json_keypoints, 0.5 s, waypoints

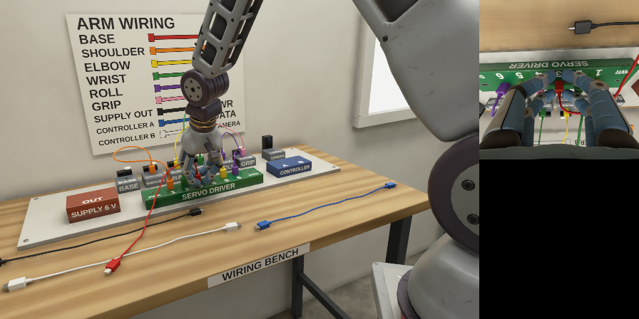R 774 -359 68, 23 -27 -94, 77 64 0, 7, tips 18 -12 147, 18 11 147, -18 12 147, -18 -14 148. Camera 481 345 376, 24 -91 -34, -97 -24 -4
{"arm": {"points": [746.8, -326.2, 180.1, 763.9, -367.0, 67.8, 784.6, -350.0, 67.9], "thumb": [18.4, -11.6, 146.6], "index": [18.4, 11.2, 146.6], "middle": [-18.4, 12.2, 147.1], "ring": [-18.4, -14.1, 148.2]}}

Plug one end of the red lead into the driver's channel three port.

{"arm": {"points": [722.8, -296.7, 190.7, 736.4, -337.3, 77.4, 761.3, -316.8, 77.7], "thumb": [18.4, -13.6, 146.6], "index": [18.4, 13.5, 146.6], "middle": [-18.4, 13.4, 146.1], "ring": [-18.4, -13.2, 145.9]}}
